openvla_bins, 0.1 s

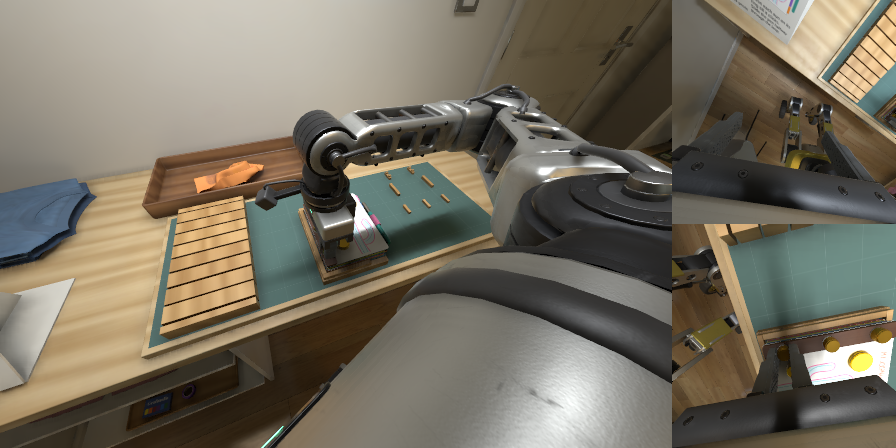R -16 44 423, -1 67 74, -37 -69 62, 16. L -357 77 11, 0 67 74, 75 -49 44, 110. Base. Head -41 48. Camera 424, 0 -68 -74

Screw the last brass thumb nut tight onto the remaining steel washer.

128 128 128 128 159 162 0 128 128 128 128 128 128 255 128 128 128 128 128
